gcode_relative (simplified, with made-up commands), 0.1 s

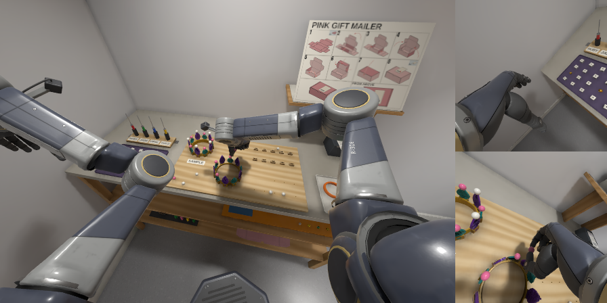R 581 -166 95, 3 0 -100, 74 -67 2, 4, tips 17 32 107, 18 58 108, 7 43 69, -10 40 61, -22 40 56. L 535 404 279, 0 0 -100, -64 -77 0, 96, tips 15 12 123, 21 -106 124, 4 -106 125, -13 -107 122, -28 -104 102. Base. Camera 114 -19 590, 68 -16 -71, -23 -97 0

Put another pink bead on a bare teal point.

T1 G91 G1 X-19.3 Y-4.6 Z-2.3 A0.1 B0.0 C-4.9 S1.2
